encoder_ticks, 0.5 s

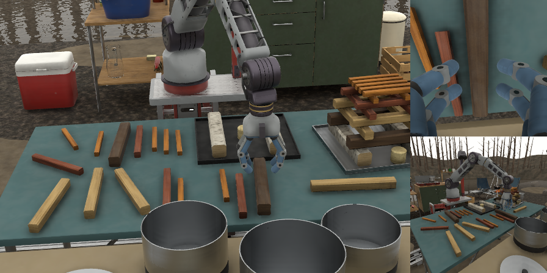R joints -16 48 77 0 55 -69, 948 186 78, 0 0 -100, 9 100 0, 48, tips 18 -32 147, 18 31 146, -18 32 146, -18 -32 147. Torso joints 357. Base. Camera 2272 8 820, -90 2 -44, 5 100 -4
1866,2594,2923,2051,2673,1262,48,18,-32,147,18,31,146,-18,32,146,-18,-32,147,357,0,0,2048

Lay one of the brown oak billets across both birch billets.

1866,2619,2930,2050,2640,1263,48,18,-32,146,18,32,146,-18,32,146,-18,-31,147,357,0,0,2048
